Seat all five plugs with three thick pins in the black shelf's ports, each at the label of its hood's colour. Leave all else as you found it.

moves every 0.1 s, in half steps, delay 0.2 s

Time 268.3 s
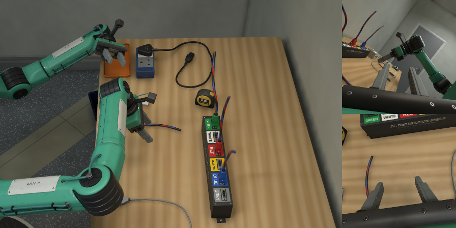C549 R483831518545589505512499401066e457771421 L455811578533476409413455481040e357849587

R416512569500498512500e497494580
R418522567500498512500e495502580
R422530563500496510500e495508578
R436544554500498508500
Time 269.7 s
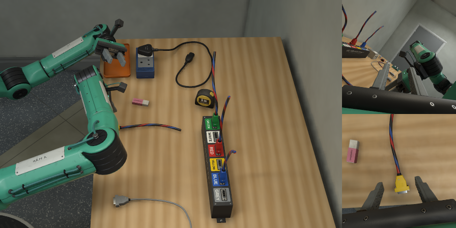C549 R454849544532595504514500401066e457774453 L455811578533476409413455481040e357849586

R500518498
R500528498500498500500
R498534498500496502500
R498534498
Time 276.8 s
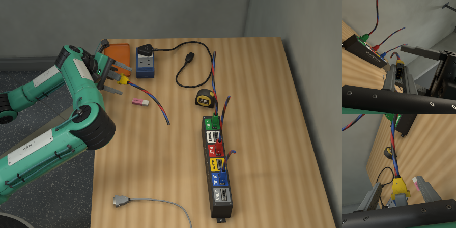C549 R464817560578560519462568437075e449762464 L460816563573479435442430458014e342874577

R480440487502498502500 L496458500
R480466487504490508500e501486470 L498490500486504512500e506496496
R492488492509482516500 L500500500463510531500e502500496
R500496494513476520500 L500498498442516550500
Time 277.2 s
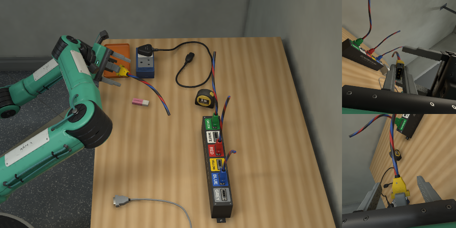C549 R463806560577560519462568437075e448757461 L460806563572479434442430458014e345869581

R502500494513474524500 L498498498428520562500
R502498498513472524500 L498498498420522569500e498496510
R500500498515474525500 L496498500418524571500
R500498498515474525500 L496498500418524571500
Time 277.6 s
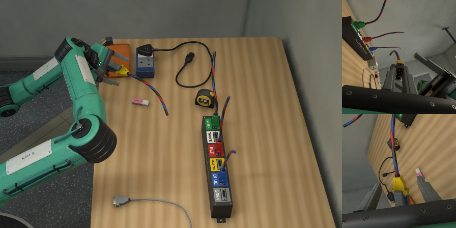C549 R462804558564568536463568437075e452759449 L460806563573478435467406495014e344869582

R502498498513474524500 L498498500420524569500
R502498498513472522500 L498496500418524569500e498492514
R500500498515472523500 L498496500418524571500
R500498498515474525500 L496498500418524571500e496490514
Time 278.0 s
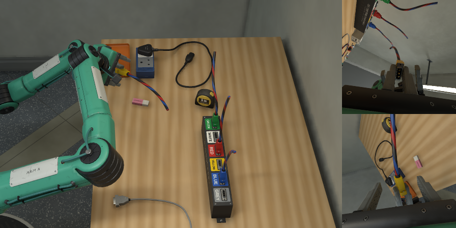C549 R463804558543573553463568437075e457768437 L460806563573478435521417551014e343868585

R500496498513474524500 L496498500418524571500
R498496496513474524500 L496500500418524571500
R498498496515474525500 L498498502418524571500e493488520
R500496496513474524500 L498496502420524571500
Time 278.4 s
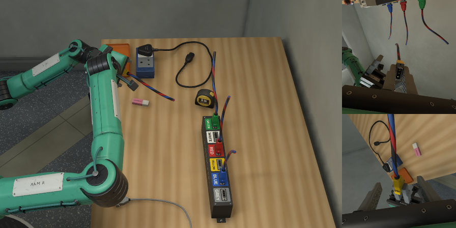C549 R463804558518572567463568437075e460776429 L460806563572478435562480576014e341866589

R500496496513474522500 L498496500420524569500
R500496496511478518500 L496496500436518554500e494490514
R502498496508484514500 L496498500467510527500
R502496496506490508500
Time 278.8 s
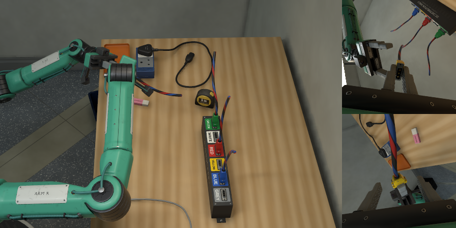C549 R464804557492566575463568436075e462786424 L461806563572479434564555553014e339863594

L496498500498500500500
hold
hold
L496498500500500500500
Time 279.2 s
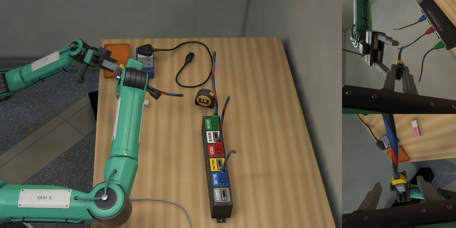C549 R465804556482561577463568437075e463791424 L460806563572478434559570541014e338862595

hold
hold
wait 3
R496502508
R493508516498500500500
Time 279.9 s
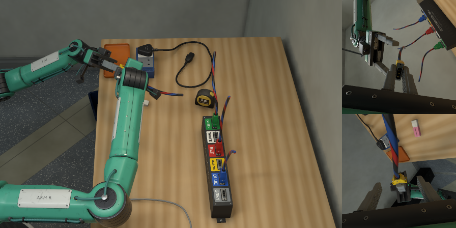C549 R465804556482561577464568437075e463791424 L460806563572478435558570541014e338862595

R493516522
R491518524
R491516520
R493510516
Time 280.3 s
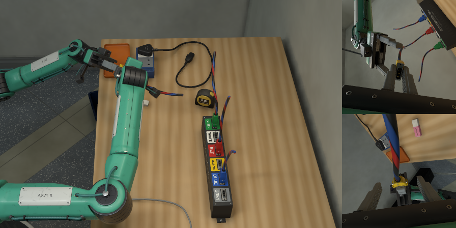C549 R464806560482562576463568436075e463791426 L460806563572478435558570541014e338862595

R496504508
hold
hold
R496498500500500500460
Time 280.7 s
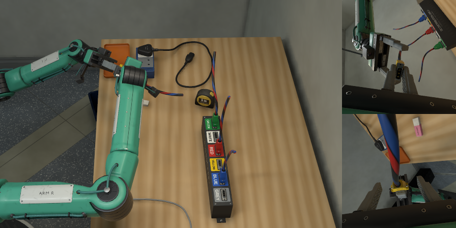C549 R463809562482562576463568436075e463792429 L460806563572478435558570541014e338862595

R496498500500500500460
R498498500500500500460
R498496500500500500460
R498498500500500500472
hold
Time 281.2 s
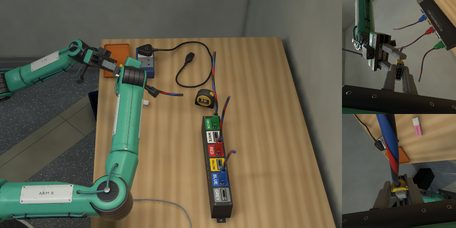C549 R463809562482562576463568436028e463792429 L460806563572478434558570541014e338862595

hold
hold
L498496500500500500526
hold
hold
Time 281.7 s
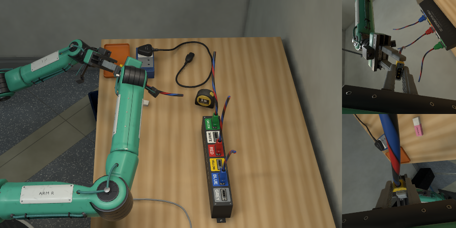C549 R463809562482562576463568436027e463792429 L460806563572478435558570541014e338862595

hold
R504496490 L492500504
R521494475498500498500 L482502513
R541496457494500492500e499498478 L469504523
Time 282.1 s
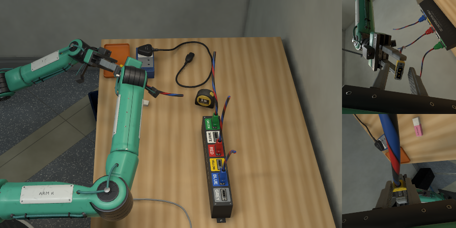C549 R464809562482562576463568436027e463793429 L460806563572478435558570541040e338862595

R558504442487498484500e497490474 L459504529
R562510436481498477500e495482474 L451502530
R560510438479500475500 L447498530
R558510440477500473500 L445492526
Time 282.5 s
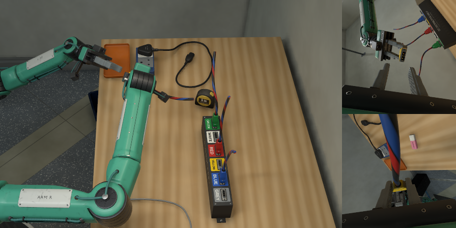C549 R473809552486568572469566432027e463792424 L454807568573479435558570541040e333864597

R556510442475500471500 L443488524
R556512442475500471500 L443486522
R556510442475500471500 L445486522e453494526
R558510440475500471500 L445486520e447484534
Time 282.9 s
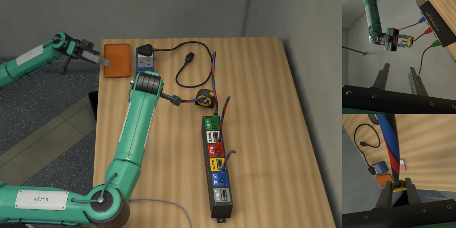C549 R486812540500580560481559421027e462788419 L443806574573479435558570542040e324865602

R558508442475500471500 L443486520e443478538
R556508442477500471500 L443484520e443476536
R556508442477500471500 L443484520e443474534
R558508440475500473500 L449486518e447474528
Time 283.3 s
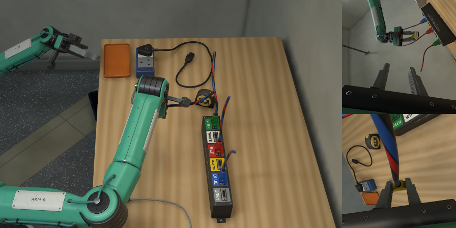C549 R499815527517588544493546412027e461785416 L432803578573479435558570541040e312862609

R558508440475500473500 L457492519e453476524
R558506442477500471500 L482500511e475480517
R558508442477500471500 L518510499e510484508
R560510442475500471500 L544516487e534486503
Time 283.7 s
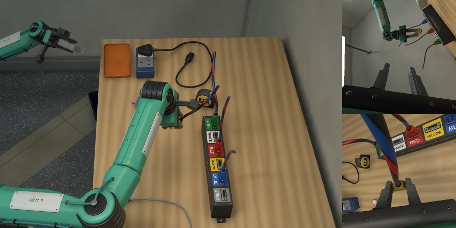C549 R511817515535589529501531405027e460783413 L422801582573479435558570541040e300857616

R562512444475500471500 L553520484e542486499
R564514448477500471500 L553518486e544490495
R566516450477500473500 L551518486
R568526456481500477500 L549518484
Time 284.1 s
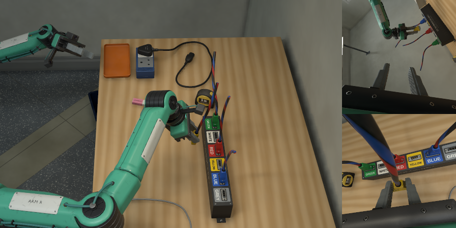C549 R524820503552584514506513401027e459783410 L432805580572478434558570541040e304853617

R569534468488500486500 L547516486
R563538480494500492500 L538512487
R546534494 L528510491
R526522501 L516506495
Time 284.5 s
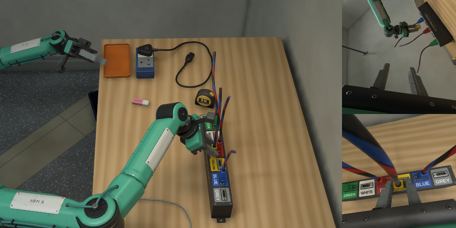C549 R539826494563577504507500400027e459785409 L442809577572478434558570541040e314854614

R508506502
L498498500
hold
hold
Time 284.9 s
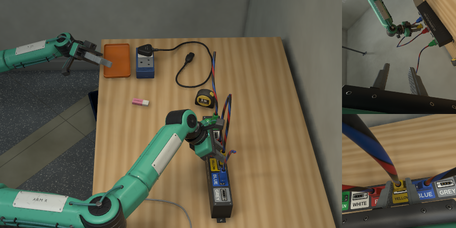C549 R545831494564577504507499400027e460787412 L446810576572478434558570541040e318854613

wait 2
L496498502
hold
L498498502
hold
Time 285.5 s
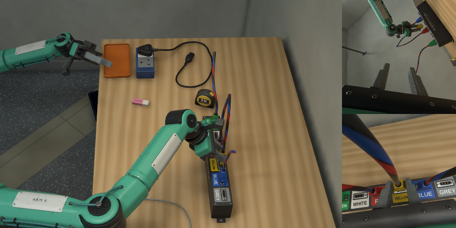C549 R545831494564577504507500400027e460787412 L446810576572478434558570541040e318854613

hold
R498498500 L496498500
R496502500
R494504502500502500500
R494506502e502498510
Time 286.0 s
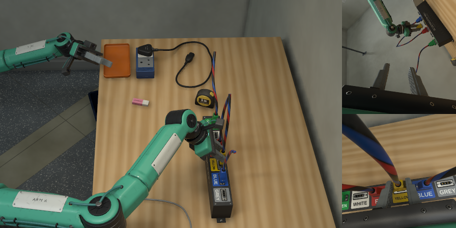C549 R545831494564577504507500400027e460787412 L446810576572478434558570541040e318854613

R496506502e502498510
R496506500e502500508
R496506500
R496508500500500500500
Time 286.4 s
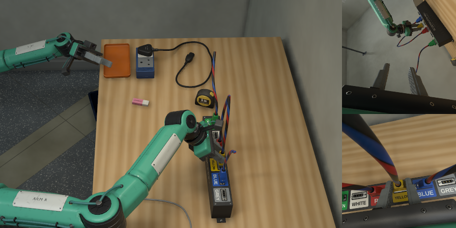C549 R544833494564577503506499400027e460787412 L446810576572478434558570541040e318854613

R498508500
R498510500
R498512500
R498516500
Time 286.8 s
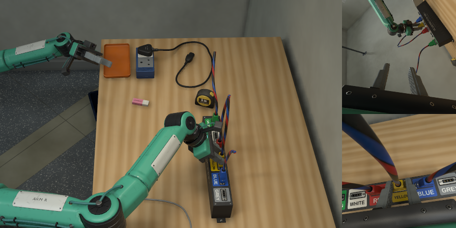C549 R544834494564577503506500400027e460788412 L446810576572478434558570541040e318854613

R498520500
R498524500
R500526500
R500530500
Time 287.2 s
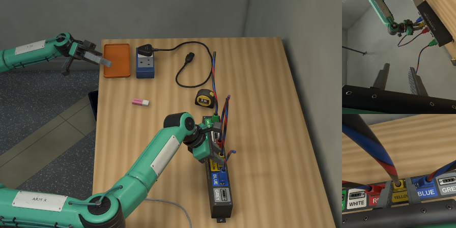C549 R544835494565576503506500400027e460788412 L445810576572478434558570541040e318854613

R500534500
R500532500
R500536500
R500542500
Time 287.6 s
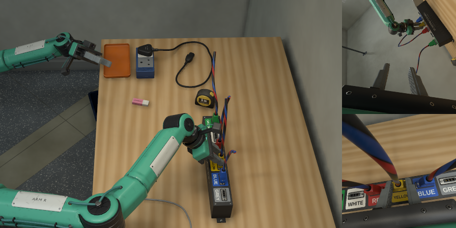C549 R544836494565576503506499400027e461789412 L445810576572478434558570541040e318854613

R502502500500500502500
R502502500498500504500
hold
R500502500
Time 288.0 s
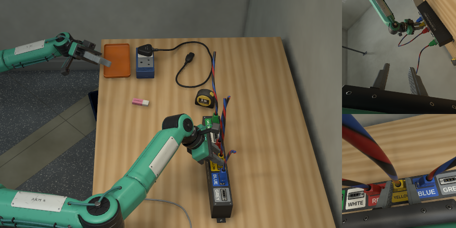C549 R544836494566575503506500400027e460789412 L445810576572478434558570541040e318854613

hold
hold
R500494500500500502500
R500488500
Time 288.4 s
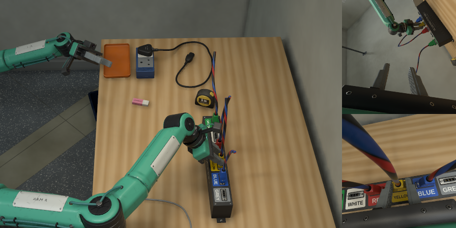C549 R544836494565576503506499400027e461789412 L446810576572478434558570541040e318854613

R500486500
hold
R498486500
hold
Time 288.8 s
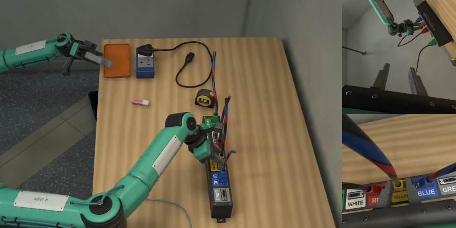C549 R544836494563578503506499400027e461788413 L446810576572478434558570541040e318854613

R496496500500500500500
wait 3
R496496500500500500516
hold
hold
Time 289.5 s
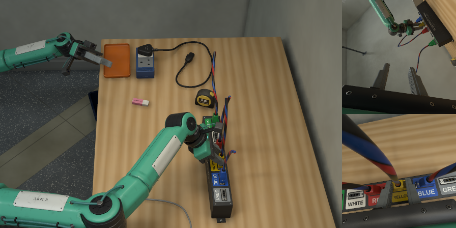C549 R544836494563578503506499400027e461788413 L446810576572478434558570541040e318854613

hold
R496496500
R480486499500500498500
R458470497
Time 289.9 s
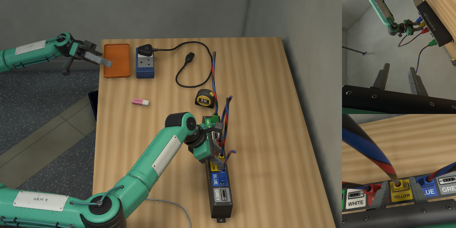C549 R544835494563578503506499400043e461788413 L446810576572478434558570541040e318854613

R433464484
R413466469500500500523
R408478449496502504500
R410488435492502510500
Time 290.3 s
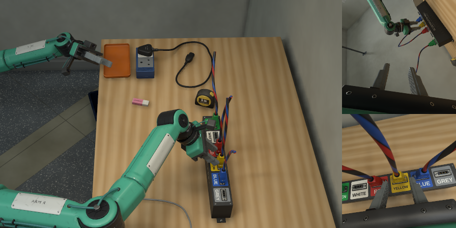C549 R536831493564577503506499400043e459787408 L446810576572478434558570541040e318854613

R416500425490502514500
R419504419489500516500e472508435
R421506415491498518500e466508431
R421508413491498520500
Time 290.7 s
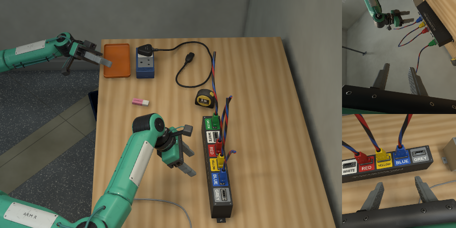C549 R518828481560580499505495400066e454788393 L446810576572478434558570541040e318854613

R423510413493496520500
R423510415495494520500
R423510415497490522500
R423510417499488522500
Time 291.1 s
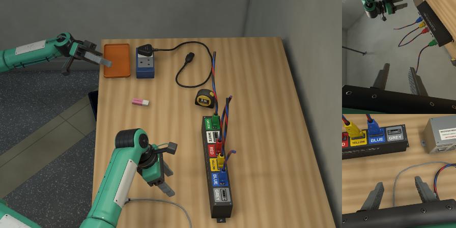C549 R502830463549587496508491401066e445792377 L446810576572478434558570541040e318854613

R425510417501486520500
R425514417503484520500
R425520419505482518500
R427528422505482516500e416564439
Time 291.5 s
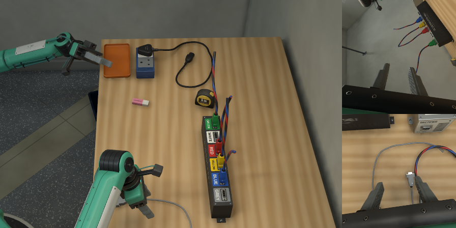C549 R486832446537593500518493402066e433801361 L446810576572478434558570541040e318854613

R436542434504486512500e422562451
R452556448502490508500
R471560469
R486552488500498502500
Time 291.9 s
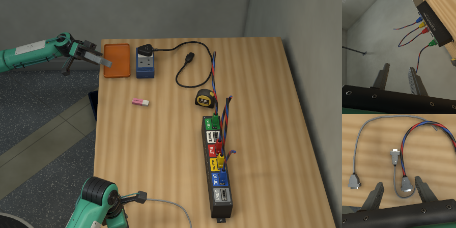C549 R472838430526596507530499405066e415815348 L446810576572478434558570541040e318854613

R496532498
hold
L496498500
hold
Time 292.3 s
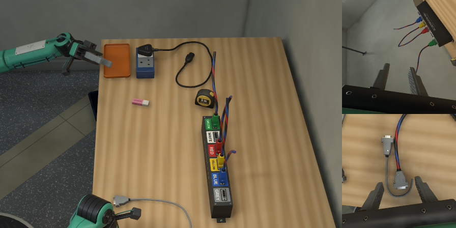C549 R468849426524597508532500405066e407818345 L446810576572478434558570541040e318854613

R498498502500500500473
R500504502
R504512502500502502500
R506522500500504502500
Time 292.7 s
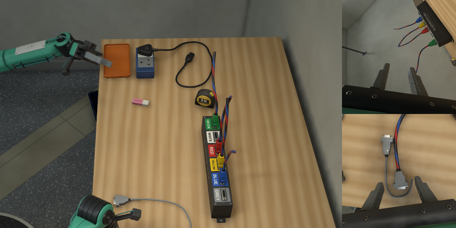C549 R468849426524597508532500405056e407818344 L446810576572478434558570541040e318854613

R508530502498506502500e510500504
R504532500e506498502
R502530502500504500500e502498500
R498524500
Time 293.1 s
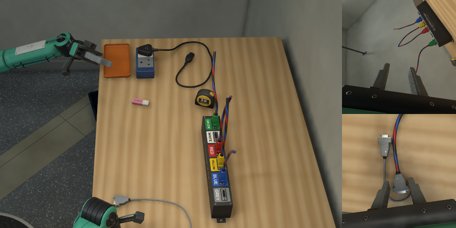C549 R470854426523597507530500405039e408818345 L446810576572478434558570541040e318854613

R498516500
R498510500
hold
hold
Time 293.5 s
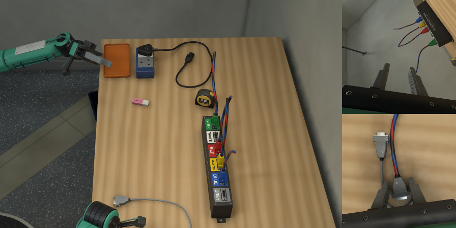C549 R470860427523597507528500404039e408818345 L446810576572478434558570541040e318854613

R496498500500500500461
hold
hold
hold
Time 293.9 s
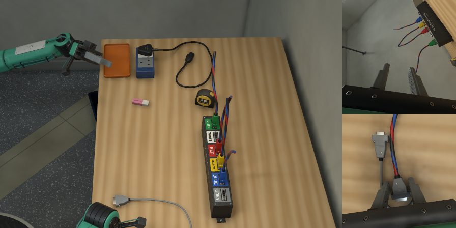C549 R470861427523597507528500404033e408818345 L446810576572478434558570541040e318854613

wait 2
R498472500 L494494488498504494504
R498442500 L491490478498508490500
R498412500 L489488474497510484500
R498394500e530492515 L489486476495512478500
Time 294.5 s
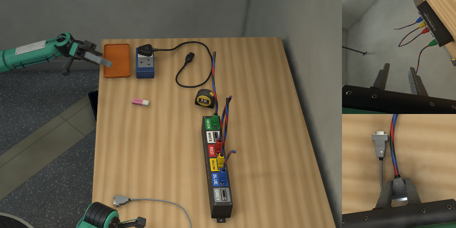C549 R470859426523597507528500404027e408818345 L445810575571477434560569540044e318855612

R498384504e539490519 L489488478491514476500
R500384508 L489486480489514476500
R505386516502502498500 L487486478489512476500
R511388528506506496500 L487484476487508476500
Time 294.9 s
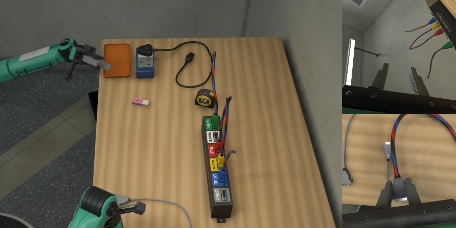C549 R470838427523597507528500404027e413816347 L444808570561465429572562532044e323862605

R518398547512510492500 L487484474483506477500
R528410565516514491500 L487484472481504479500
R535432583518516489500 L487484470479498481500
R537454599518516489500 L489484470476494487500
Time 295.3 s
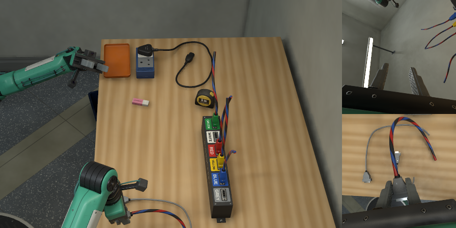C549 R473816433525596510524504403027e424808353 L441805565549448430583551521044e329870595

R526466609520516487500e544448548 L491484468476488495500
R512472614520516487500 L493484468478484501500
R498474614520516487500 L493486468484482509500
R490480614520516489500 L497488472489480516500
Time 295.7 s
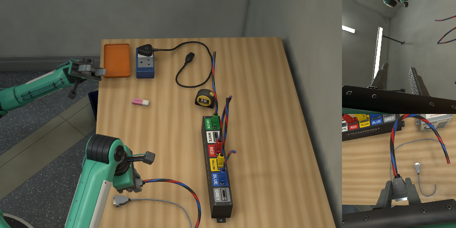C549 R481805452534592519513515402027e435797364 L440802559547434442587546517044e330879583

R482480613520516489500 L499490476493480518500
R474482613520516487500e536454567 L501494476497480520500
R470482613520516487500e534452569 L503494478503482522500
R468482611520514489500e532454575 L501494480505484524500
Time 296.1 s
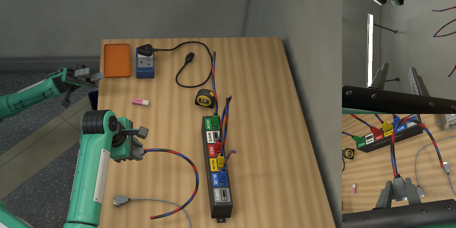C549 R480801476544586527503528404027e444787376 L440800553561434455579556524044e326883580

R466482611520514489500 L503494482507486524500
R466482611520516489500 L505496482509488524500
R466482609520516489500 L505494482509490524500
R466484607520514489500e519458603 L507496482511490524500
